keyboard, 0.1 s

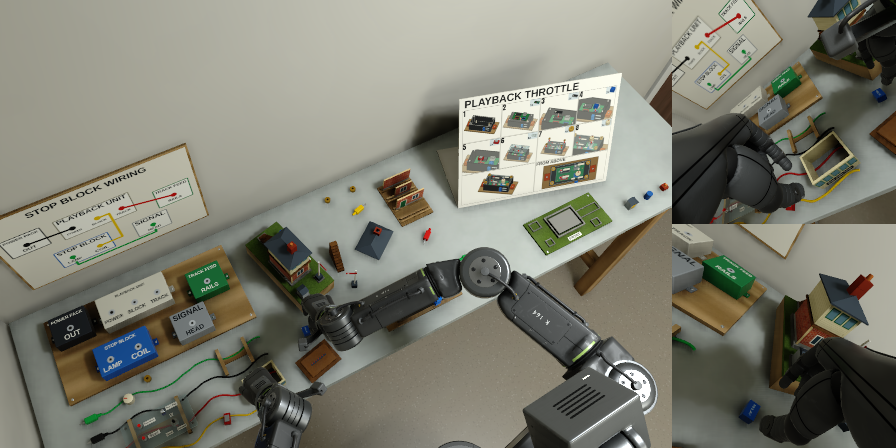R -37 1334 492, -13 99 -5, -37 0 93, 20, tips 12 17 105, 12 62 105, 5 37 63, -8 33 56, -18 33 50. L -116 1255 312, 1 100 -3, 63 -3 -78, 8, tips 13 -25 105, 13 -54 106, 6 -37 63, -9 -34 55, -18 -32 50. Base. Camera 2256, 2 87 49, 100 -2 0

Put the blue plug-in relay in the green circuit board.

R> a1 f11 L> x1
